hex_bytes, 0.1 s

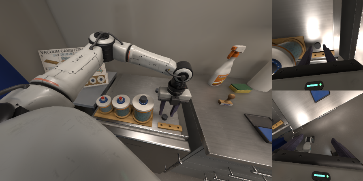R 442 234 -25, 0 100 0, 69 0 -72, 128. L 165 427 288, 0 100 0, 99 0 -15, 48. Base. Head 40 42. Camera 479, 0 67 74, 100 0 0

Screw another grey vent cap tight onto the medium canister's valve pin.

8008008008008008000007FF80182E800800800A03800800800800800
